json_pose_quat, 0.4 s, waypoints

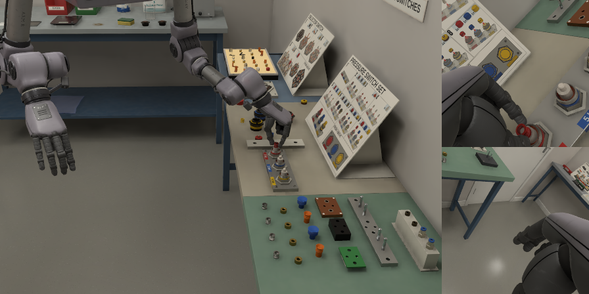R 350 -300 213, 0 0 -100, 100 0 0, 96, tips 15 -12 123, 26 105 124, 5 106 125, -16 106 122, -40 102 103. L 370 382 63, 0 0 -100, -74 -68 0, 5, tips 14 -31 125, 21 -57 127, 5 -44 67, -11 -41 60, -27 -38 55. Base. Camera 1361 -521 781, -72 49 -49, 56 83 1
{"right": {"position": [0.350, -0.300, 0.213], "rotation": [0.000, -0.707, -0.708, 0.000], "gripper": 0.096, "thumb": [0.015, -0.012, 0.123], "index": [0.026, 0.105, 0.124], "middle": [0.005, 0.106, 0.125], "ring": [-0.016, 0.106, 0.122], "little": [-0.040, 0.102, 0.103]}, "left": {"position": [0.370, 0.382, 0.063], "rotation": [0.001, -0.916, 0.402, 0.002], "gripper": 0.005, "thumb": [0.014, -0.031, 0.125], "index": [0.021, -0.057, 0.127], "middle": [0.005, -0.044, 0.067], "ring": [-0.011, -0.041, 0.060], "little": [-0.027, -0.038, 0.055]}, "base": [0.000, 0.000, 0.000]}

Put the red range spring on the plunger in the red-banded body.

{"right": {"rotation": [-0.001, -0.706, -0.708, 0.001]}, "left": {"position": [0.368, 0.383, 0.075], "rotation": [0.001, -0.914, 0.406, 0.002], "gripper": 0.010, "thumb": [0.014, -0.026, 0.125], "index": [0.021, -0.063, 0.127], "ring": [-0.011, -0.041, 0.061]}}
